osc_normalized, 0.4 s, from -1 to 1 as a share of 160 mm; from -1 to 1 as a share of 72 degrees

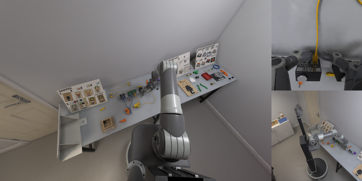R 690 -6 55, -1 6 -100, -47 88 6, 19, tips 0 -22 158, 30 123 159, 0 20 160, -30 122 160. Base. Camera 11 159 1045, 56 2 -83, 4 -100 0

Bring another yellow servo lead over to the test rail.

[-0.047, -0.037, 0.237, 0.000, 0.000, 0.000, 0.76, 0.000, 0.000, 0.000, 0.000, 0.000, 0.000, 0.000, 0.000, 0.000, 0.000, 0.000, 0.000, 0.000, 0.000, 0.000]
